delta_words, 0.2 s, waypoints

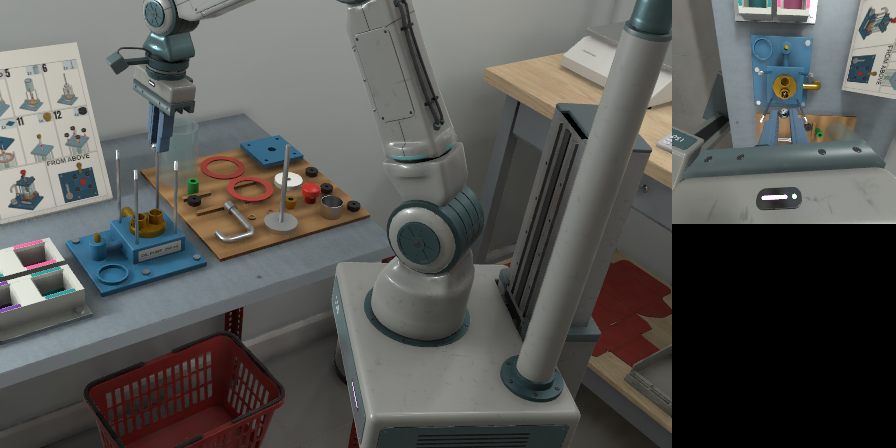R -219 686 1240, -8 99 -7, -67 0 74, 15. Base. Camera 1750, 6 55 83, 99 -12 0

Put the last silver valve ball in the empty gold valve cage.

R left 22 down 25 near 16 cw 7 close 2 B500500500
